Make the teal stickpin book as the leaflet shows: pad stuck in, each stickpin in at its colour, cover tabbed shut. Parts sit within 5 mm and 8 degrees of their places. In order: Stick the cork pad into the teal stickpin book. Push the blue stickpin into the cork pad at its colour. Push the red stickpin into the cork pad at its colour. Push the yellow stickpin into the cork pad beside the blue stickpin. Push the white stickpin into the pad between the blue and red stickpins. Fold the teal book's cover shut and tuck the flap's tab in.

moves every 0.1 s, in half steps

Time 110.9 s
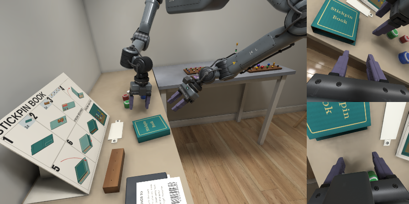C529 R474601418479598496407479471070e480533500 L514599414423564495471472592045e610511371

hold
hold
hold
hold
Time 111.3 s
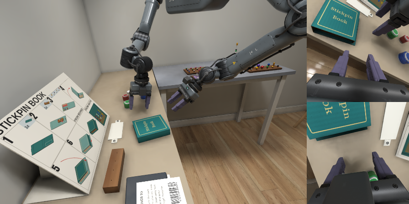C529 R474601418479598496407479471070e480533500 L514599414423564495471472592045e610511371

hold
hold
hold
hold
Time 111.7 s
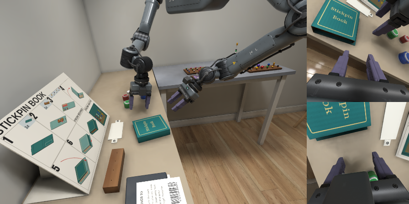C529 R474601418479598496407479471070e480533500 L514599414423564495471472592045e610511371

done
